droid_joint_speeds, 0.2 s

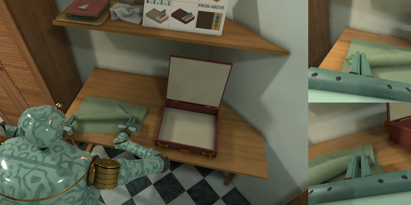R joints 56 43 -84 111 -9 -87 -55, 585 -192 66, 98 -6 -16, -7 -100 -1, 9. L joints 58 51 -100 121 -20 -90 -45, 510 194 59, 99 -7 -11, -7 -100 -1, 3. Torso joints 254. Base. Camera -223 -492 1184, 65 13 -75, 21 -98 1

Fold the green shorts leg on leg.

[-0.02, 0.00, -0.01, -0.01, -0.02, -0.01, 0.02, 0.95, -0.01, -0.02, -0.06, -0.03, -0.03, -0.05, 0.07, 1.00, 0.003, 0.000, 0.000, 0.00]
